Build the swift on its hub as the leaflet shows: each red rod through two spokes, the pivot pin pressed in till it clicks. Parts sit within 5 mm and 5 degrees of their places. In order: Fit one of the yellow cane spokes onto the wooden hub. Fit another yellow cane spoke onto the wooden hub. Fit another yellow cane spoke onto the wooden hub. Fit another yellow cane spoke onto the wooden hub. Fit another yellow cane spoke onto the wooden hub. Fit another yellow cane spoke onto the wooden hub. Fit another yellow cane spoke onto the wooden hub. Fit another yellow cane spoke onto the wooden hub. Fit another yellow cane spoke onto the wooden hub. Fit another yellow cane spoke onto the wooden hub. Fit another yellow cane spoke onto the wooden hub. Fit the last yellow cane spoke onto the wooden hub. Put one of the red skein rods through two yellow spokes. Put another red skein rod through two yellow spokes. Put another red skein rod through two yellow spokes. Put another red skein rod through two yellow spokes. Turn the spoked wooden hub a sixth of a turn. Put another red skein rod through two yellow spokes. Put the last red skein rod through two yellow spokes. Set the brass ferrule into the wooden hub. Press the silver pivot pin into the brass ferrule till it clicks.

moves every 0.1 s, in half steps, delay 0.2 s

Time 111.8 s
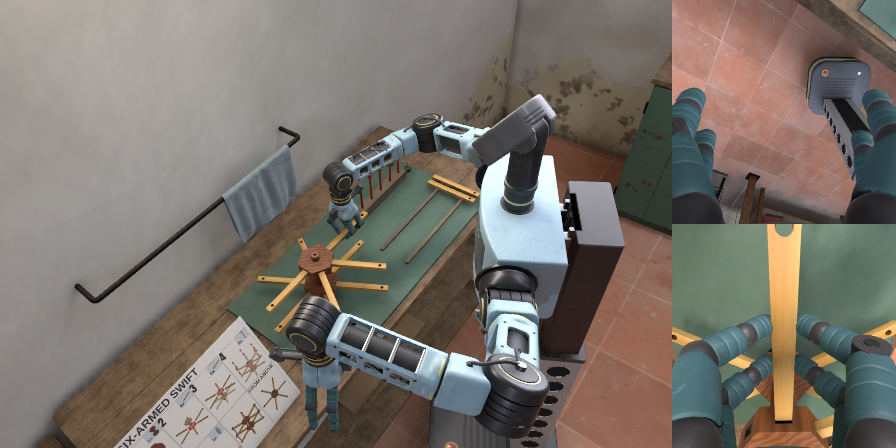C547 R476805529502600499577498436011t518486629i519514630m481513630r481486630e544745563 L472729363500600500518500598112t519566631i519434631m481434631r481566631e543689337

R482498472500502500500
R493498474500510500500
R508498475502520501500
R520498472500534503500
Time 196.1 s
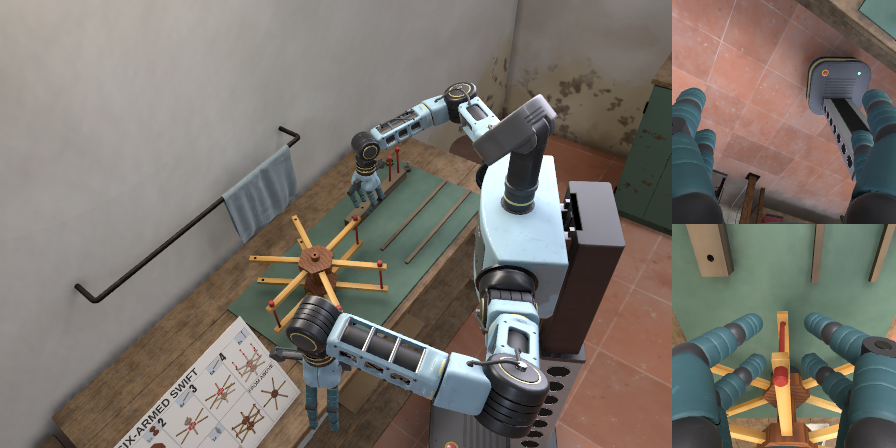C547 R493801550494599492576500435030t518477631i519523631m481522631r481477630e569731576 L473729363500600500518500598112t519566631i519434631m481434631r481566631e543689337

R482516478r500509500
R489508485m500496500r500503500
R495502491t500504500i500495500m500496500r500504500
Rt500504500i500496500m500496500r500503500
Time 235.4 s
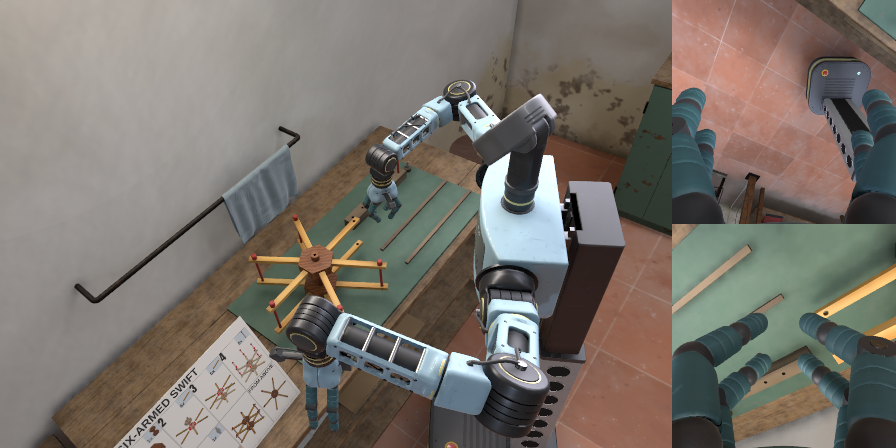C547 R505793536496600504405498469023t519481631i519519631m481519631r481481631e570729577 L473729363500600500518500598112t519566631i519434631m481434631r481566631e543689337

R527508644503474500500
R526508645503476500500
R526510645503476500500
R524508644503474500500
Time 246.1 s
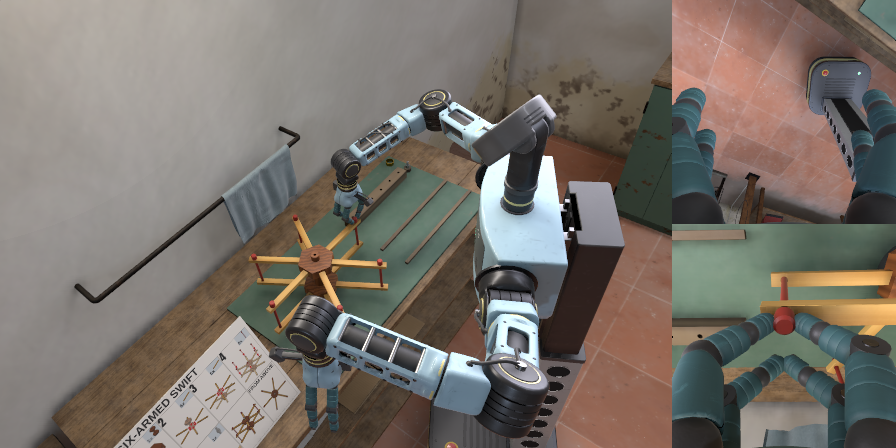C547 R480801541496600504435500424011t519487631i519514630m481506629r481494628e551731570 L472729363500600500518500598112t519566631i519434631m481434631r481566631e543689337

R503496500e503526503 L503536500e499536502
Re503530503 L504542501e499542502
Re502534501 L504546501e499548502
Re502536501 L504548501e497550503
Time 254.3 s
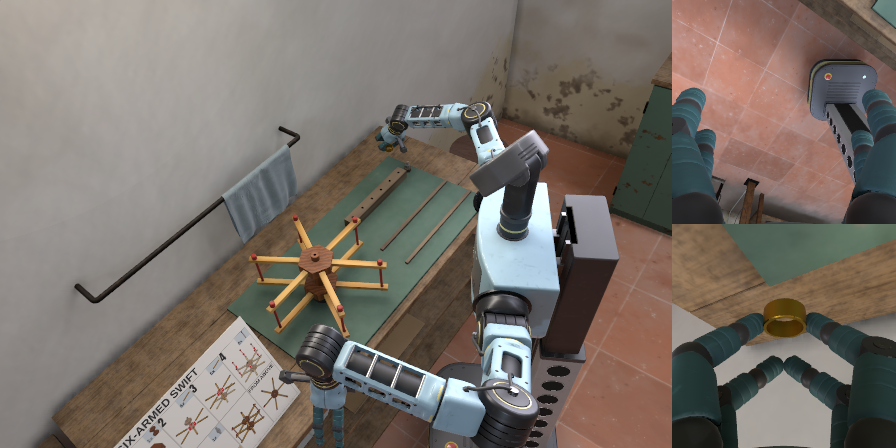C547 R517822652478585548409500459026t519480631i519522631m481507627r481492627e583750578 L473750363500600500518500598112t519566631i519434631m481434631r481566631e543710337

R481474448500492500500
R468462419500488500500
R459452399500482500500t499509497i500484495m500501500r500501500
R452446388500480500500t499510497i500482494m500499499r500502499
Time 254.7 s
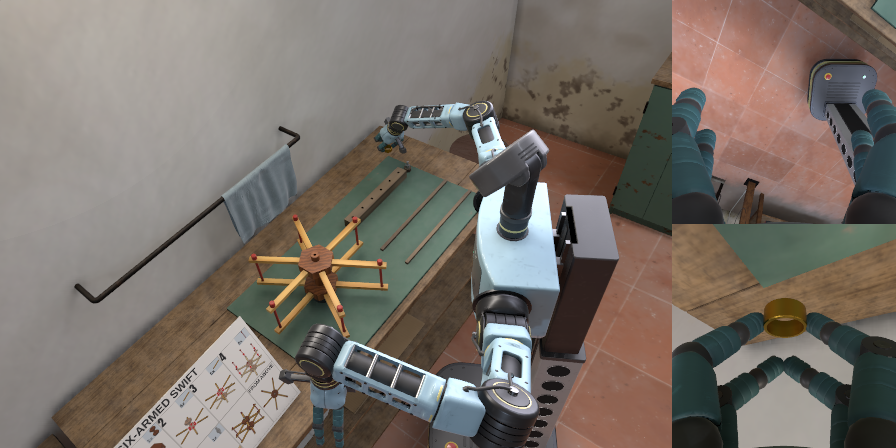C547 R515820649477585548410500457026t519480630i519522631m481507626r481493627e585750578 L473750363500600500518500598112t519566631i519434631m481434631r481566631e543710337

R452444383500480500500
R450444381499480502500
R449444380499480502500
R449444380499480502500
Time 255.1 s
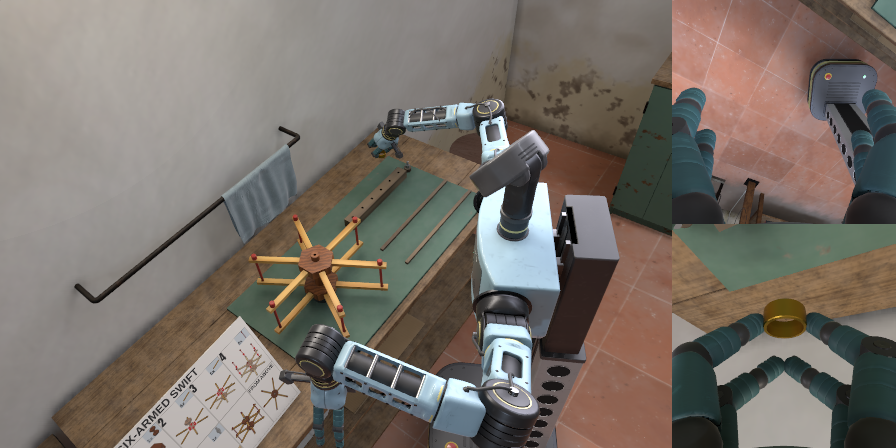C547 R507812632472585546415500448026t518480631i519522631m481507626r481493627e591748577 L473750363500600500518500598112t519566631i519434631m481434631r481566631e543710337

R450442378500478500500
R451442380498478499500
R451444380498478499500
R448444380498480499500
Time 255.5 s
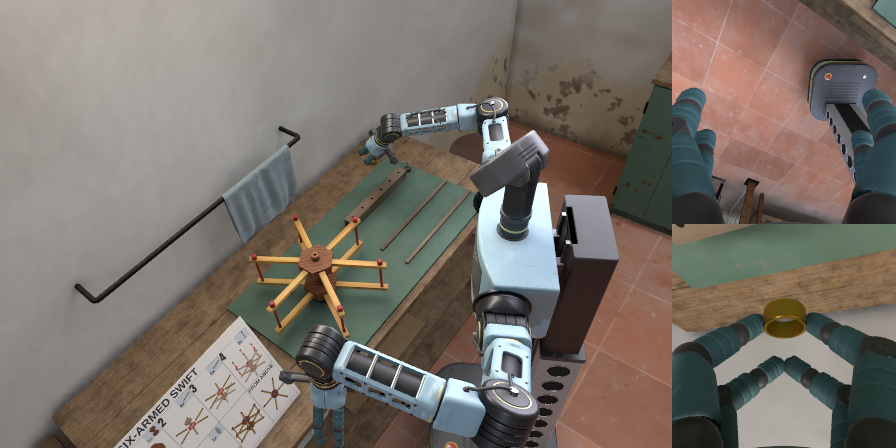C547 R499803612467584542421499439026t518480631i519522631m481507626r481493626e592747577 L473750363500600500518500598112t519566631i519434631m481434631r481566631e543710337

R448444380499480502500
R448444380499480502500
R451446380499478502500e443490503 Le500500500
R451448380498478499500
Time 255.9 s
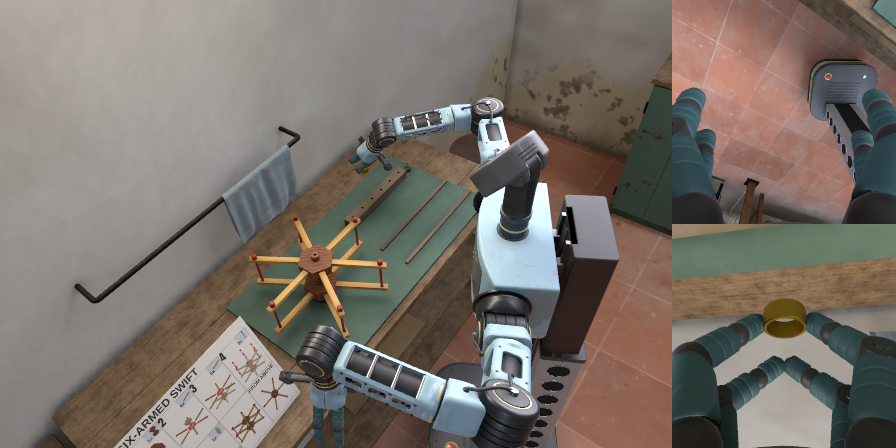C547 R490794593462585538429500430026t518480631i519522631m481507626r481493626e587747577 L473750363500600500518500598112t519566631i519434631m481434631r481566631e543710337

R450452378500478500500
R448458377500478500500
R447470376499478502500t501507499i499487496m500503502r500496502
R448480374499478502500t501504500i499491498m500507503r500492503
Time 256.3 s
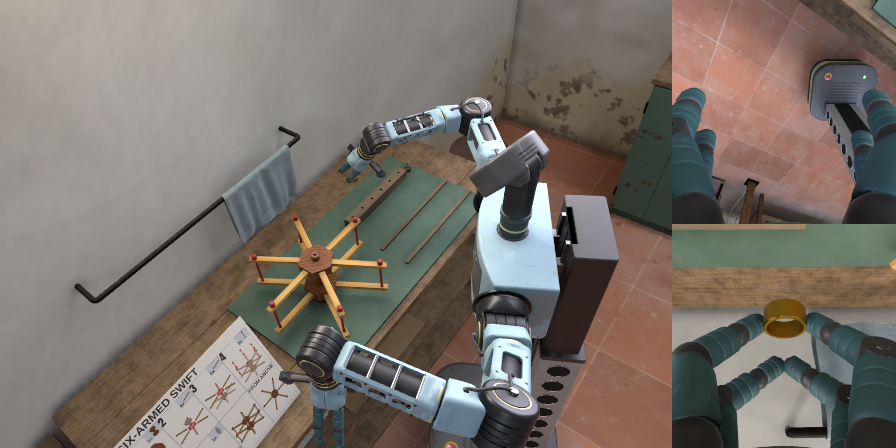C547 R481785573458585533438499422026t518480631i519522631m481507626r481493626e577745578 L473750363500600500518500598112t519566631i519434631m481434631r481566631e543710337

R446490373499478502500t500504499i499492498e413482477
R446496373500478500500t500506498i499490497m500503501r500497501e408486471
R446500373500478500500i499491497m500501500r500499500e404488462
R448502372500478500500t500505498i499492497m500501500r500499500e408488458
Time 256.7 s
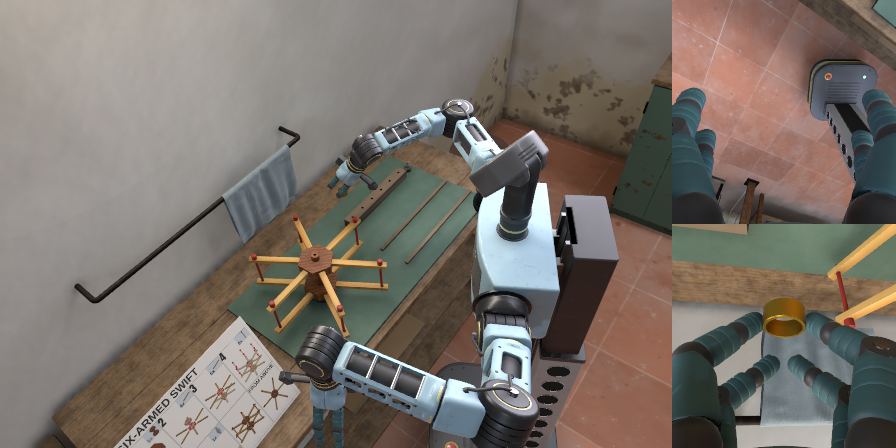C547 R472781552454585527448499415027t519479632i519522631m481512629r481488629e563743575 L473750363500600500518500598112t519566631i519434631m481434631r481566631e543710337

R448502372499478502500i499492497
R448502372499478502500t500506499i499490497m500499500r500501500
R446506373499478502500t500507498i499488497m500497499r500503499
R447512376499476502500t500508498i499486496m500495498r500505498
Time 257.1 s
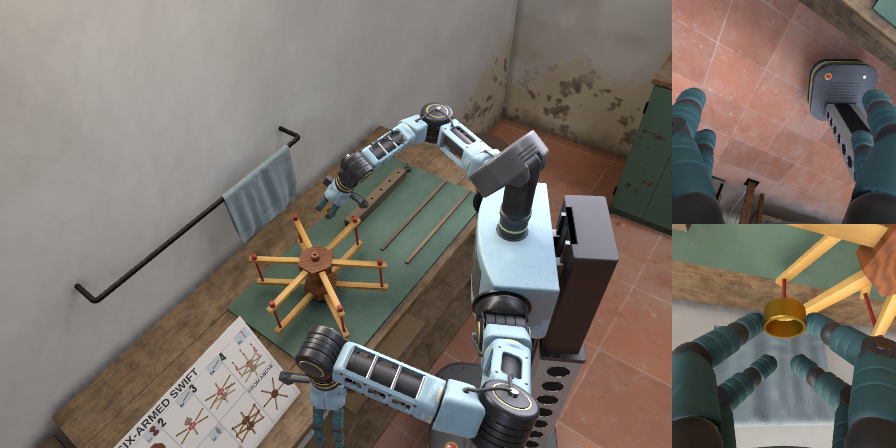C547 R462782531451585522458500409027t519479631i519522631m481513629r481486629e547741568 L472750363500600500518500598112t519566631i519434631m481434631r481566631e543710337

R454518389499478502500t500510497i499485495m500495498r500505498
R464522411499482502500t500511497i499483495m500495498r500506498
R477520443i499483494m500495498
R490512471i499483494m500497499
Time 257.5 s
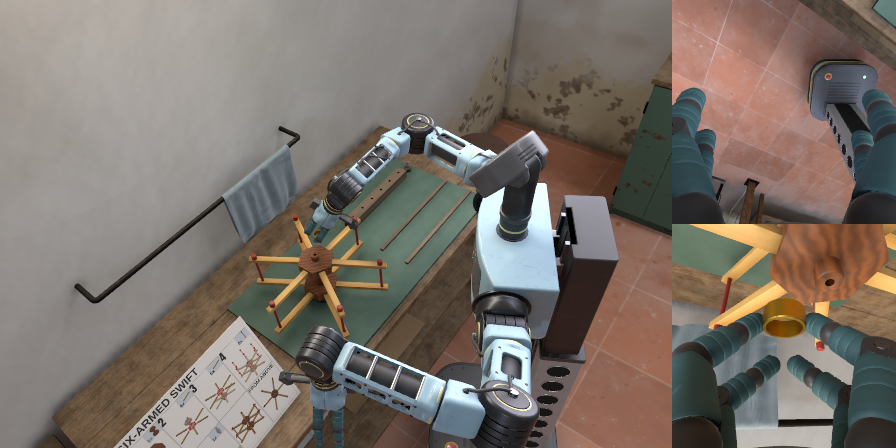C547 R453784510449585515470499405026t519479631i519522631m481509627r481490628e533741558 L472750363500600500518500598112t519566631i519434631m481434631r481566631e543710337

Rt500509497i499485495m500501500r500499500
Rt500505498i499490497m500505502r500494502
Rt500504499i499492498m500507503r500493503
Ri499492498r500494502
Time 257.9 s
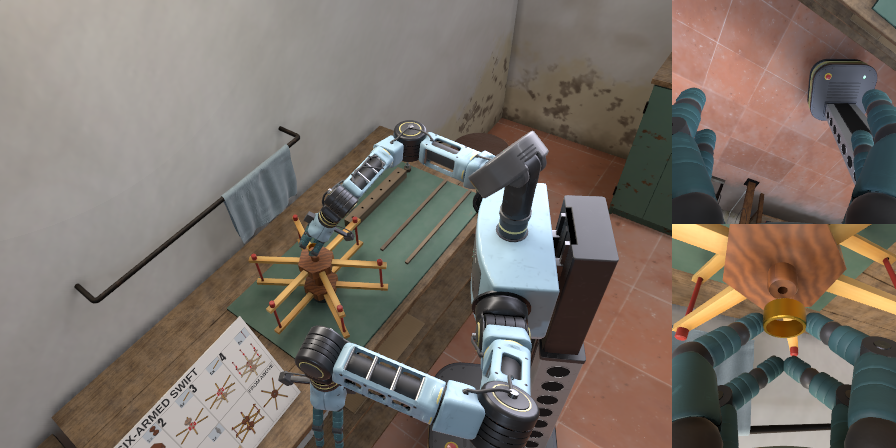C547 R450786502448585513474499403026t519480631i519522631m481507627r481493627e529742553 L472750362500600500518500598112t519566631i519434631m481434631r481566631e543711337

Rt500505499i499492498
Ri499492498m500501500
R503500503
R503500505
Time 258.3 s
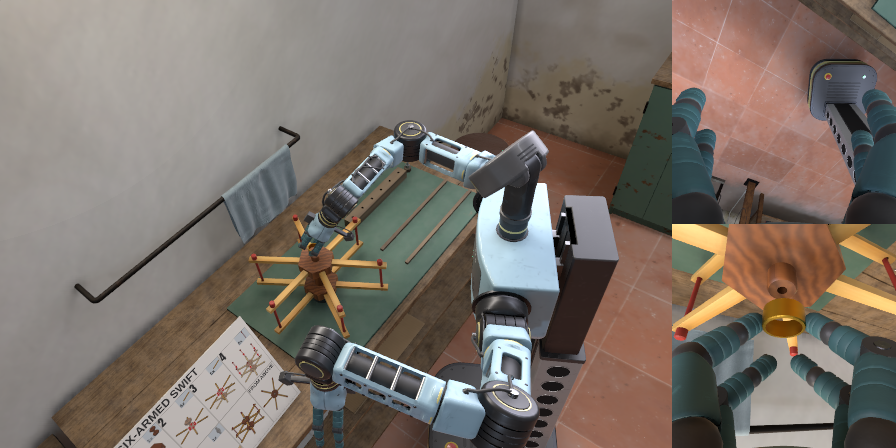C547 R450786502448584513475499403027t519479631i519522631m481513629r481486629e529742553 L472750363500600500518500598112t519566631i519434631m481434631r481566631e543711337

hold
R505498504
hold
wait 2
R503512500
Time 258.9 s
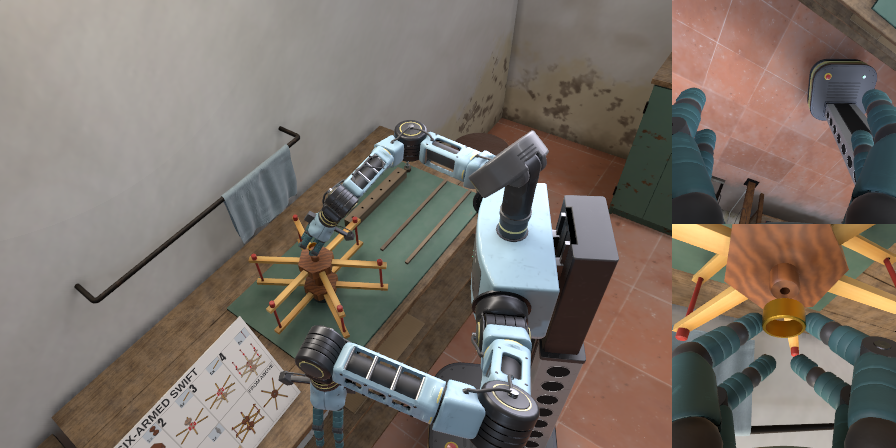C547 R450786503448584513475499403027t519479631i519522631m481513629r481486629e529743554 L472750363500600500518500598112t519566631i519434631m481434631r481566631e543711337

R501524498503500500500
R501530498e494504492
R503530500
R503526500
R504526501
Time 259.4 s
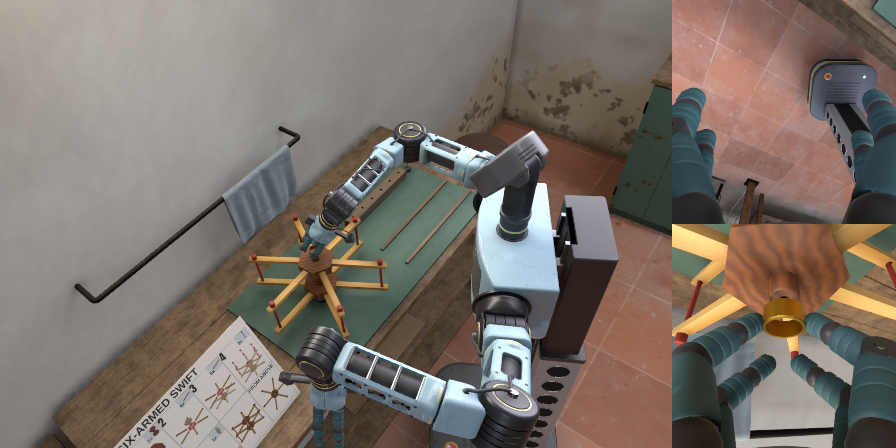C547 R450789502448584514475500403027t519479631i519522631m481513629r481486629e529743553 L473750363500600500518500598112t519566631i519434631m481434631r481566631e543711337

R503524503
R503524503
hold
hold
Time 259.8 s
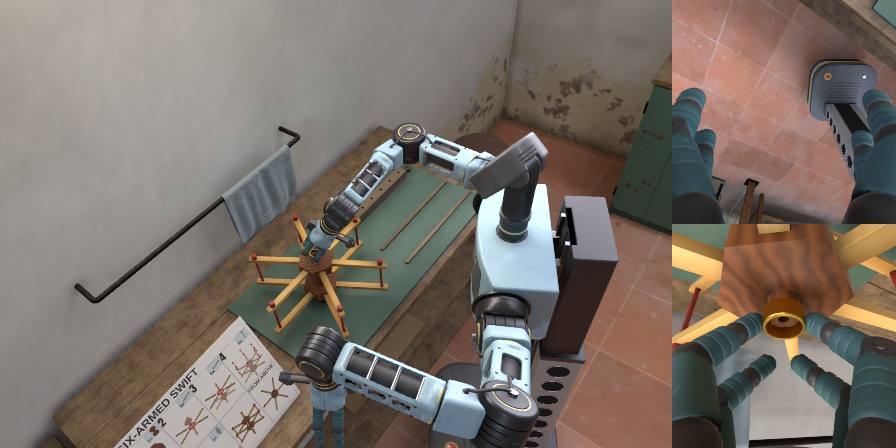C547 R450794502448584514475500403027t519479631i519522631m481513629r481485629e529745553 L473750363500600500518500598112t519566631i519434631m481434631r481566631e543711337

hold
hold
R503500500t500504499i499494498
R503502500t500501500i500498500
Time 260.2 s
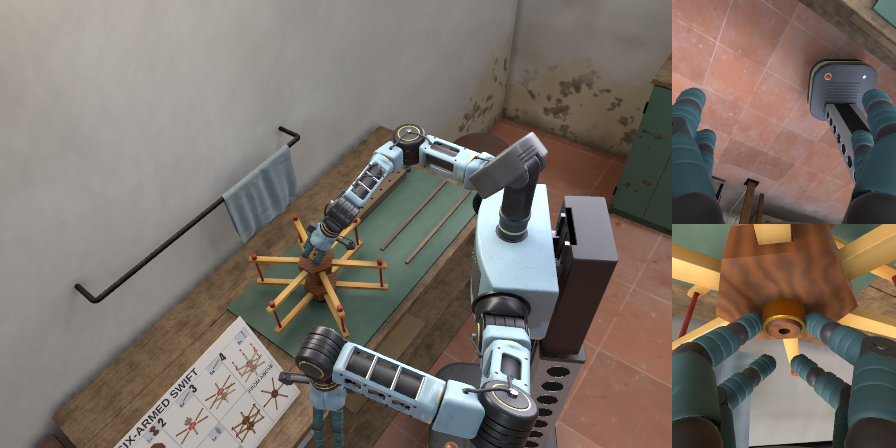C547 R450796502448584514475500403027t519479631i519522631m481513629r481485629e529746553 L472750363500600500518500598112t519566631i519434631m481434631r481566631e543711337

Rt500499500i500501500m500501500r500499500
R503496503t500497500i500503500m500504500r500496500
R503480503t500495500i500505500m500506500r500494500
R505462507t500501500i500501500m500503502r500498502
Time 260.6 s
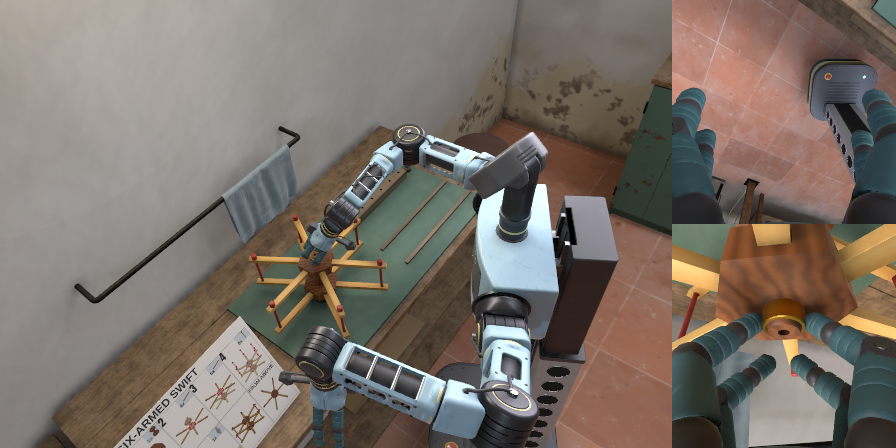C547 R450796502448584514475500403029t519478631i519523631m481513629r481485629e529746553 L472750363500600500518500598112t519566631i519434631m481434631r481566631e543711337

R518450528498506499500t500506498i500493498m500497500r500504500
R534452556497514497500t500505500i500495500m500500502r500501502
R553466587495524496500t500505500i500496500r500500501
R566482609494530495500i500497501e570490563
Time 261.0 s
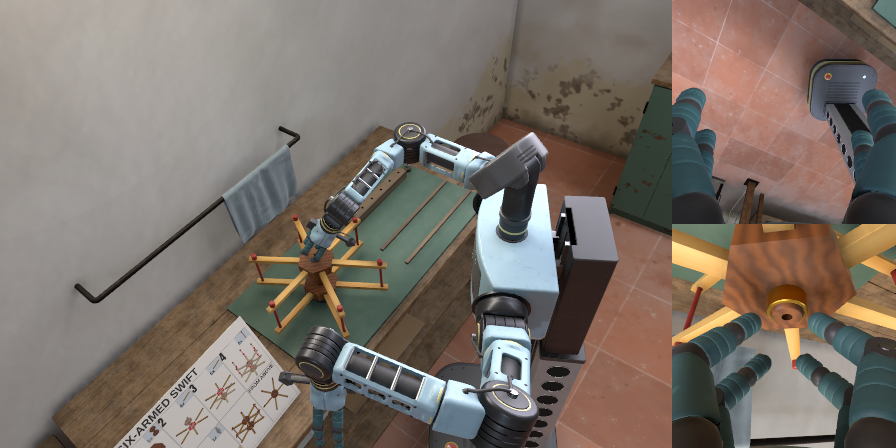C547 R451792504448585514474500403031t519477631i519524631m481517630r481482630e530744554 L472750362500600500518500598112t519566631i519434631m481434631r481566631e543711337

R573492622492532494500t500501500i500498500m500498500r500503500
R576498628492534494500t500505498i500491497m500491497r500509497
R576502628492534494500t500501500i500498500m500501500r500499500
R578506626492534494500
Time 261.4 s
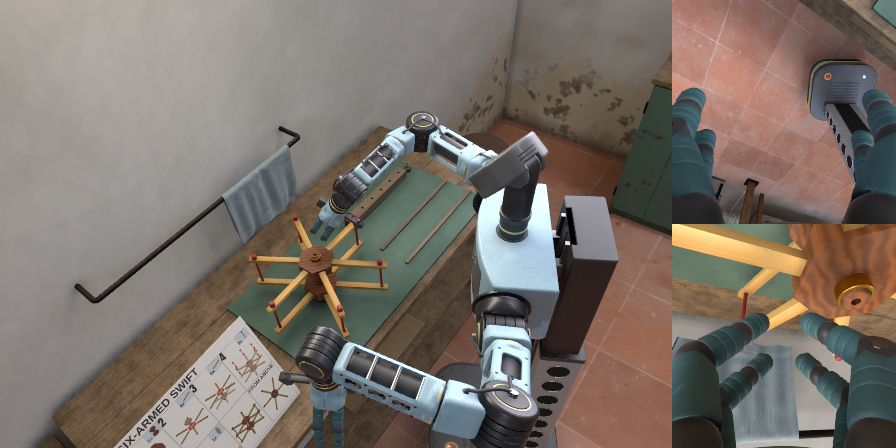C547 R460787519453586518460498408022t519482631i519519631m481517631r481483631e540742564 L473750363500600500518500598112t519566631i519434631m481434631r481566631e543711337

R578510626492536494500
R578516626494536492500
R576520628494536492500
R576524625492536491500
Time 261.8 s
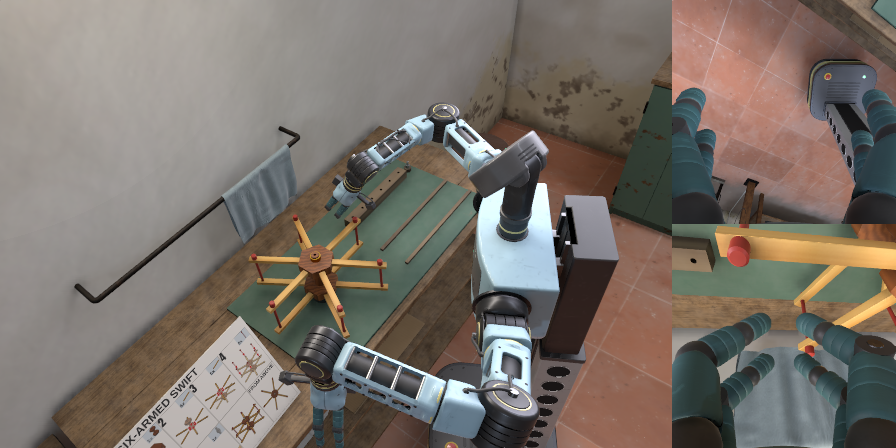C547 R473788540459588522444495418018t519483631i519517631m481517631r481483631e557744573 L473750363500600500518500598112t519566631i519434631m481434631r481566631e543711337

R575528623491536492500
R575530623492536494500
R575532623492534494500
R573532622494534492500
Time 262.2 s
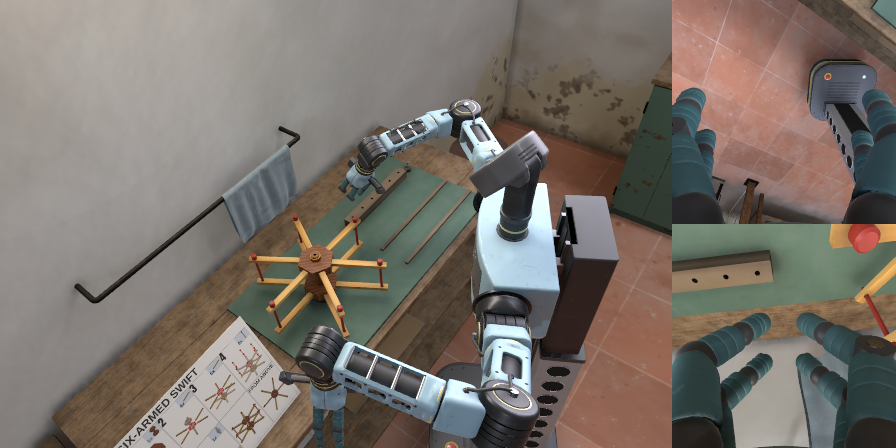C547 R485792561468591525428494431018t519483631i519517631m481518631r481482631e573746577 L473750363500600500518500598112t519566631i519434631m481434631r481566631e543711337

R573532622494534492500
R573532622494534492500
R574532621492536494500
R576532622494536495500
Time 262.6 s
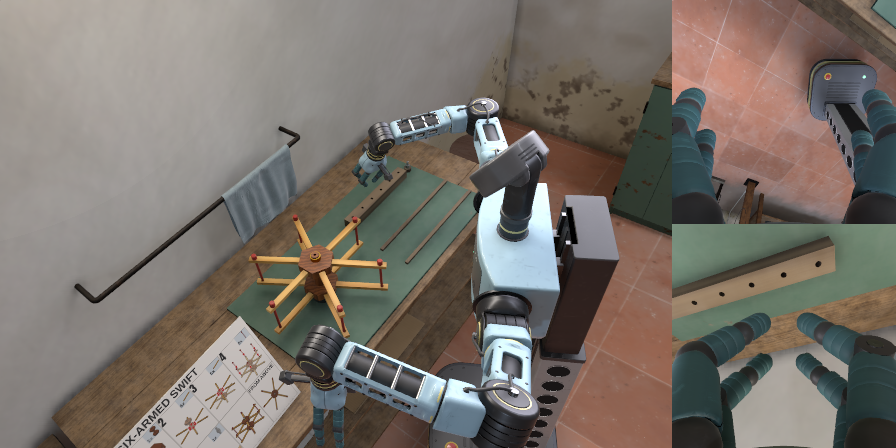C547 R497797582476594526416494447018t519483631i519517631m481518631r481482631e586747578 L473750363500600500518500598112t519566631i519434631m481434631r481566631e543711337

R573532622494536495500
R573532622494534495500
R573534622492534494500
R573538619494532492500
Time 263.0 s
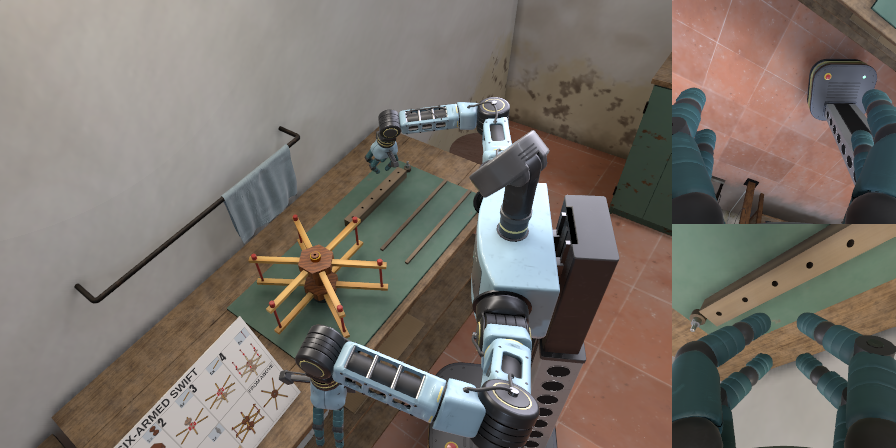C547 R509803602485595526406495465018t519483631i519517631m481518631r481482631e593747577 L473750363500600500518500598112t519566631i519434631m481434631r481566631e543711337

R571546615495532493500
R568558613497528495500
R564572605495524496500
R559580598497520497500
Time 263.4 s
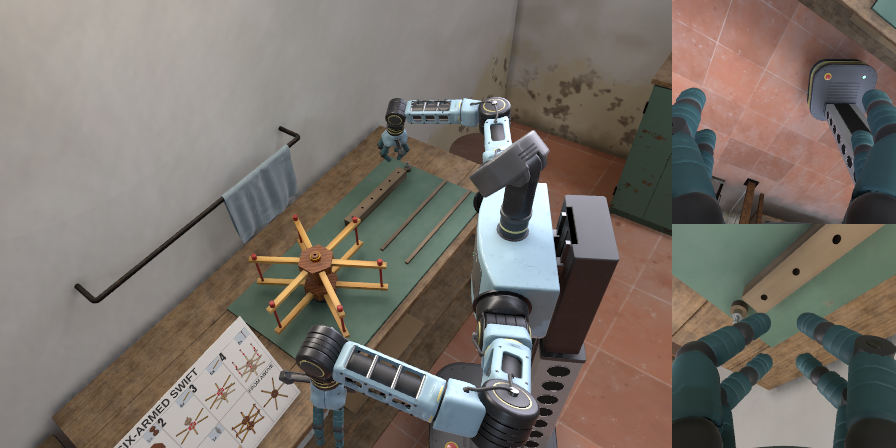C547 R521810622493597523401497483018t519483631i519517631m481518631r481482631e593747577 L473750363500600500518500598112t519566631i519434631m481434631r481566631e543711337

R549572579500516497500
R535556558500512497500
R522534533
hold
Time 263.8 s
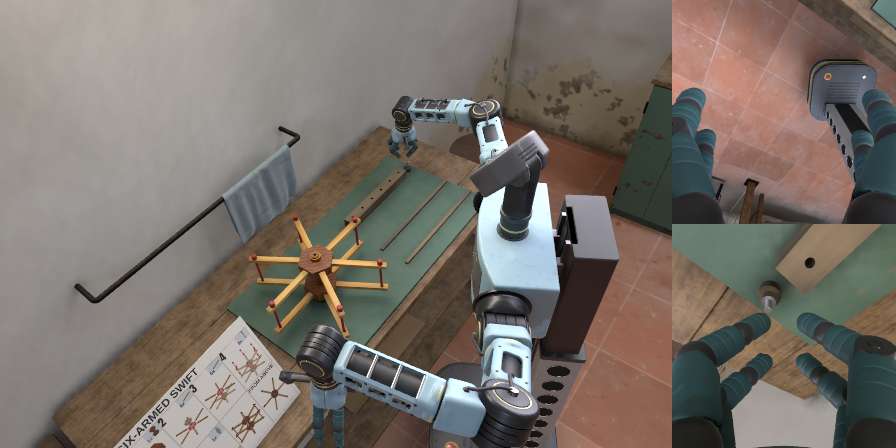C547 R531822639498598520400499496018t519483631i519517631m481518631r481482631e587749577 L473750363500600500518500598112t519566631i519434631m481434631r481566631e543711337

R505504504503502500500
hold
hold
hold
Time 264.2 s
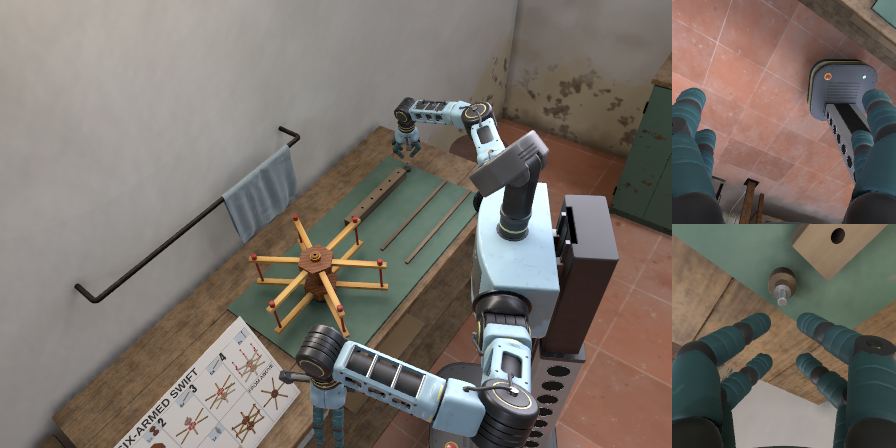C547 R534827643500598521400500499018t519483631i519517631m481518631r481482631e584751578 L473750363500600500518500598112t519566631i519434631m481434631r481566631e543711337

R501520496
R502540491
R502546491
R502538494t500505500i500496500m500495500r500505500
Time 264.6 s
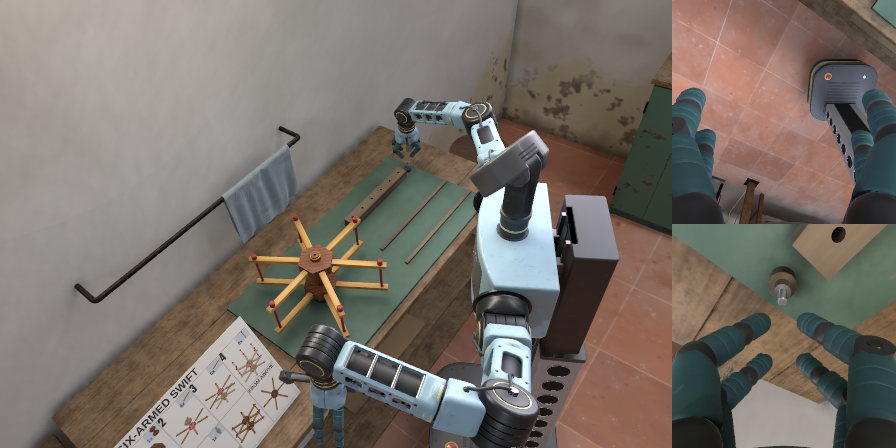C547 R534827643500598521400500500018t519483631i519517631m481518631r481482631e584751578 L473750363500600500518500598112t519566631i519434631m481434631r481566631e543711337

R501524498
Ri500496500
R501504498t500505500i500495500m500495500r500505500
Rm500496500r500504500
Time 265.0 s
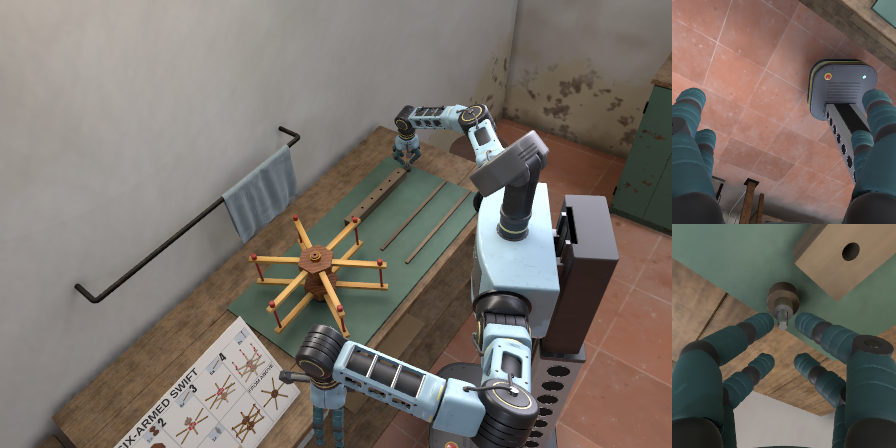C547 R534834642500598521400500500013t519486631i519515631m481515631r481485631e582753578 L473750363500600500518500598112t519566631i519434631m481434631r481566631e543711337

Rt500503499i500495498m500495498r500505498
Rt500507497i500489495m500489495r500511495
Rt500512494i500482491m500483491r500517491
R501496498t500512494i500481491m500484492r500516492
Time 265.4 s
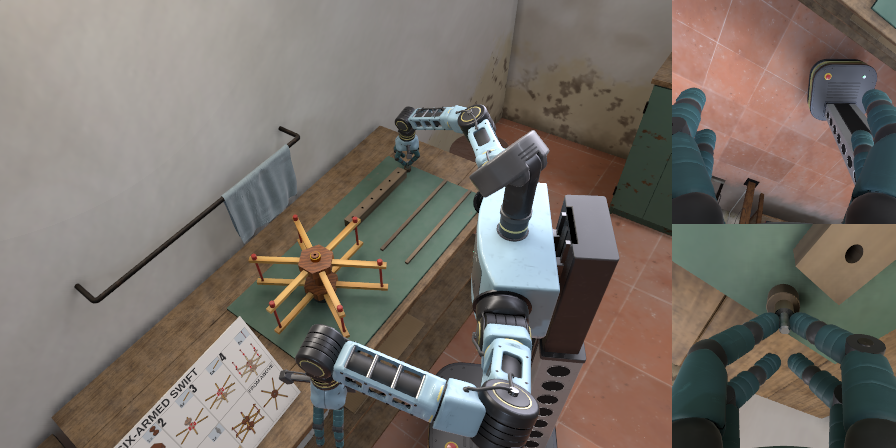C547 R534835642500598521400500499006t519490631i519511631m481510631r481490631e581753577 L473750363500600500518500598112t519566631i519434631m481434631r481566631e543711337

R501478498t500512494r500515492
R500456497
R496426492500498500500
R492406481500496500500
